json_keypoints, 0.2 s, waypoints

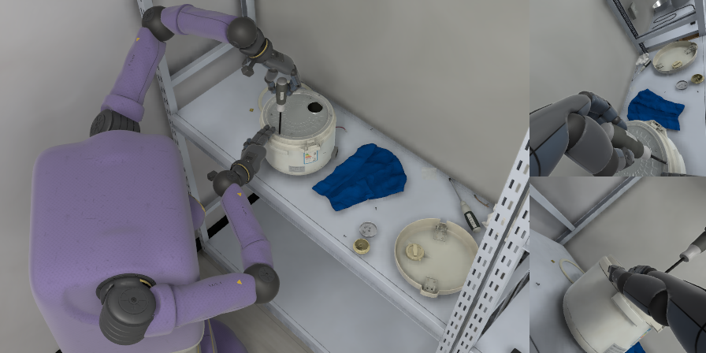R 426 242 116, 44 35 -83, 51 66 55, 36, tips 59 76 73, 26 128 87, 7 128 87. L 497 268 344, -7 3 -100, -99 12 7, 21, tips 16 -21 105, 26 -58 106, 7 -58 106. Camera 282 -862 1445, 8 61 -79, 98 -20 -6
{"right": {"points": [373.3, 199.7, 215.8, 411.5, 223.1, 101.1, 439.8, 260.3, 131.7], "thumb": [59.1, 76.2, 73.0], "index": [26.3, 127.7, 87.2], "middle": [7.2, 127.7, 87.2]}, "left": {"points": [505.2, 264.6, 463.9, 476.9, 270.9, 345.6, 517.8, 265.9, 342.8], "thumb": [16.3, -20.8, 105.2], "index": [26.3, -57.7, 106.3], "middle": [7.2, -57.7, 106.3]}}

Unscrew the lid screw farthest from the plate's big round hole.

{"right": {"points": [374.1, 200.2, 215.7, 412.3, 223.6, 101.0, 440.2, 260.1, 130.8], "thumb": [58.8, 76.3, 73.0], "index": [26.3, 126.4, 88.7], "middle": [7.2, 126.4, 88.7]}, "left": {"points": [505.8, 272.2, 459.3, 483.5, 270.4, 340.7, 508.8, 277.4, 338.7], "thumb": [21.2, -56.1, 89.4], "index": [26.3, -33.5, 94.6], "middle": [7.2, -44.3, 100.7]}}
